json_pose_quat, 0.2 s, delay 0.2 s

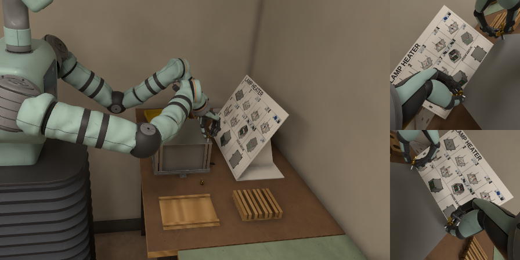R 591 20 153, -2 -1 -100, 96 28 -3, 7, tips 12 29 104, 19 48 105, 5 49 104. L 591 194 153, -3 1 -100, -98 22 3, 7, tips 12 -29 104, 20 -47 105, 5 -50 105. Base. Camera 298 -986 708, 21 86 -46, 98 -19 8
{"right": {"position": [0.591, 0.020, 0.153], "rotation": [0.007, -0.601, -0.799, 0.011], "gripper": 0.007, "thumb": [0.012, 0.029, 0.104], "index": [0.019, 0.048, 0.105], "middle": [0.005, 0.049, 0.104]}, "left": {"position": [0.591, 0.194, 0.153], "rotation": [0.008, 0.625, -0.780, -0.010], "gripper": 0.007, "thumb": [0.012, -0.029, 0.104], "index": [0.020, -0.047, 0.105], "middle": [0.005, -0.050, 0.105]}, "base": [0.000, 0.000, 0.000]}

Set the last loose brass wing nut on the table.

{"right": {"position": [0.590, 0.021, 0.165], "rotation": [0.008, -0.602, -0.799, 0.011], "gripper": 0.000, "thumb": [0.014, 0.038, 0.101], "index": [0.018, 0.042, 0.103], "middle": [0.005, 0.045, 0.103]}, "left": {"position": [0.591, 0.194, 0.165], "rotation": [0.008, 0.625, -0.781, -0.010], "gripper": 0.000, "thumb": [0.013, -0.035, 0.102], "index": [0.019, -0.043, 0.103], "middle": [0.005, -0.046, 0.103]}}
